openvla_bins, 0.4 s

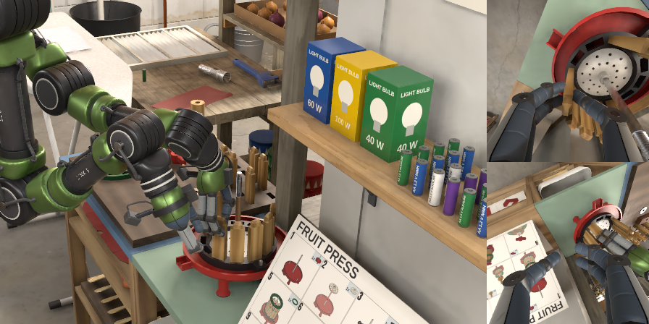R -88 137 1350, 30 58 76, -29 -70 65, 22, tips 0 -20 145, 12 19 147, -12 19 146. L -50 136 1548, 8 94 32, 51 -31 80, 7, tips 0 13 144, 12 -11 146, -12 -11 146. Base. Camera 1773, 3 -89 -46

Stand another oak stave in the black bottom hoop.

128 128 128 128 128 128 44 128 128 128 128 128 128 128 128 128 128 130 128 128 128 128 0 128 133 130 128 123 131 128 123 131 128 128 128
